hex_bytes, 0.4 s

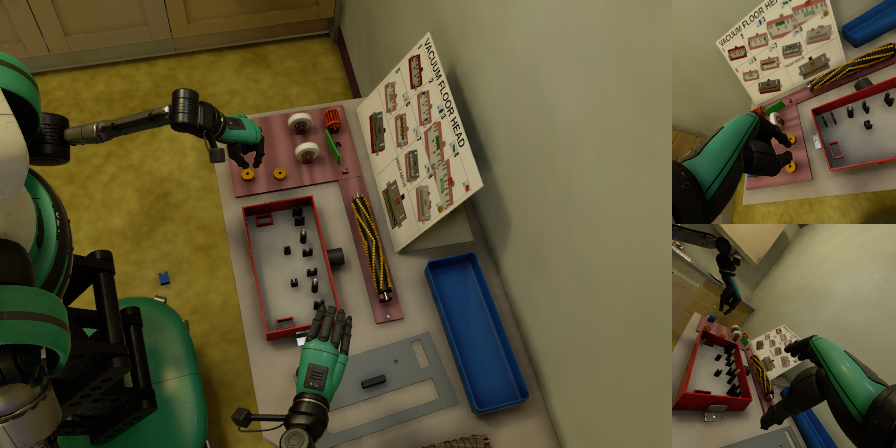R 36 1221 417, 15 77 63, 16 -64 75, 96, tips 15 -12 123, 21 106 124, 4 106 125, -13 107 122, -28 104 102. L -117 1268 815, 0 100 -9, -89 -4 -46, 0, tips 15 -44 123, 21 -65 128, 7 -44 69, -11 -42 78, -22 -40 55. Base. Camera 2171, 5 88 47, 100 -5 0

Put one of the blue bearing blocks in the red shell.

800800800800800800000800800800800800800800800800800800800800800800800800800800800800FFF8008008008017DC8088008008008007E48308008008005ADB6D7FA
